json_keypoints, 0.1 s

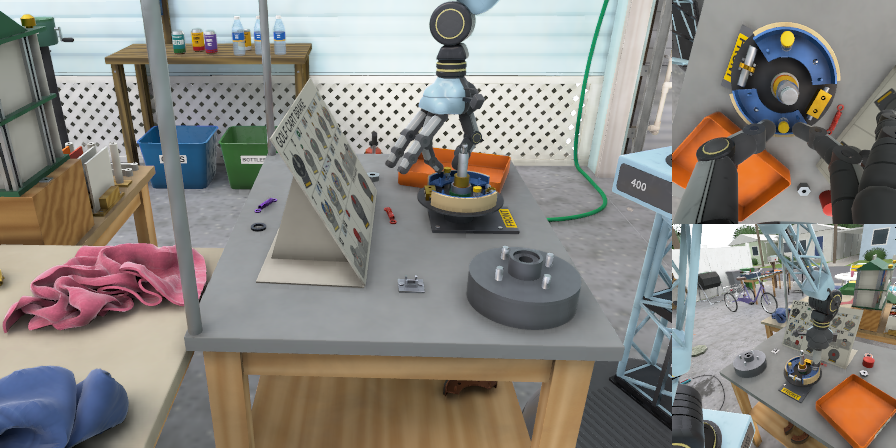R 455 -299 114, 2 10 -99, 100 -3 2, 22, tips 0 -24 176, 30 120 161, 0 22 178, -30 117 163. Base. Camera 1135 708 555, -35 -83 -44, -92 39 -1
{"arm": {"points": [452.9, -310.7, 233.5, 434.3, -298.2, 113.8, 476.4, -299.5, 114.5], "thumb": [0.0, -23.7, 175.7], "index": [30.3, 119.5, 161.4], "middle": [0.0, 21.8, 177.9], "ring": [-30.3, 117.0, 163.2]}, "base": [0.0, 0.0, 0.000]}

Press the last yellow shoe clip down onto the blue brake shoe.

{"arm": {"points": [456.5, -298.7, 242.0, 435.0, -297.4, 122.1, 476.7, -298.6, 121.8], "thumb": [0.0, -24.0, 175.7], "index": [30.3, 124.2, 158.1], "middle": [0.0, 21.6, 177.9], "ring": [-30.3, 124.0, 157.2]}, "base": [0.1, 0.0, 0.000]}
